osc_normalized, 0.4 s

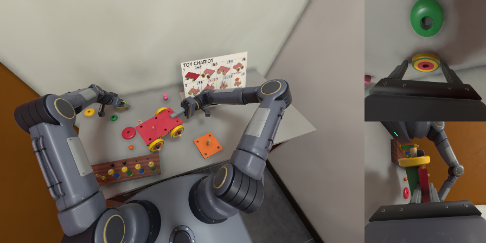R 425 -94 141, -35 94 0, -3 -1 100, 17. L 708 176 18, 41 -28 -87, 58 82 0, 90. Base. Camera 43 -22 669, 54 -17 -82, -29 -96 0

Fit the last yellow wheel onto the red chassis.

[0.000, 0.000, 0.000, 0.000, 0.000, 0.000, 0.87, 0.000, -0.001, -0.003, 0.000, 0.000, 0.000, -0.10, 0.000, 0.000, 0.000]
